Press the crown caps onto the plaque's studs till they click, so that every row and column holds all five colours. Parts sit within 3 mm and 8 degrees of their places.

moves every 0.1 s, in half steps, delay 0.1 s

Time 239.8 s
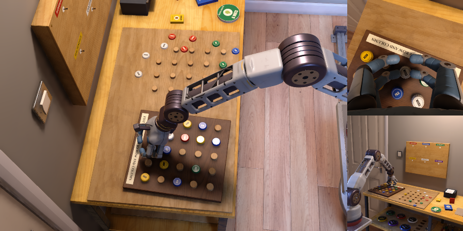C560 R457826403451587489477500597016t518483631i518516630m482517630r482483630e570725413

R500534500t500503500i500495500m500495500r500505500
R502552501t500504500i500495500m500496501r500504501
R502554501t500504500i500495500m500497502r500503502
Rt500504500i500495500r500502503
Rt500504500i500495500m500498503
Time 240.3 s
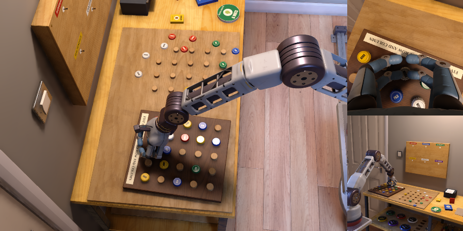C560 R457828403451586489477500597005t518488631i518509631m482512628r482487628e568726413

Rt500504500r500502503
Rt500504500i500498500
R505536497t500494500i500509500m500503504r500499504
R505506497t500490501i500513500m500508505r500495505
R502484507t500487500i500515499m500513505r500490505
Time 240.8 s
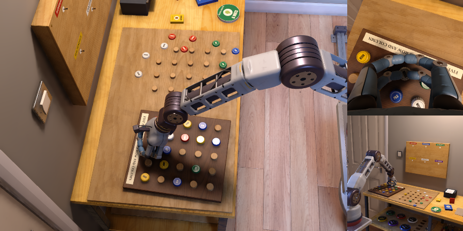C560 R457828403452587489478500597000t518491631i518507631m482512627r482486627e568727413

R498474527t500488500i500514500m500519504r500484505
R491472550t500489500i500513500m500515501r500486501
R486480573t500490499i500511500m500510499r500490499
R480486592m500504498r500495498
R479492604m500501499
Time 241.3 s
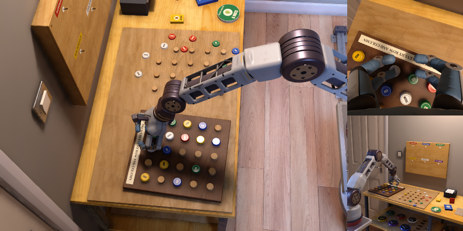C560 R456823412451587489477500597038t518473631i518527631m482530632r482471632e570725418

R479494609r500500499
R481498611
R481498611
R479502611
R479500611
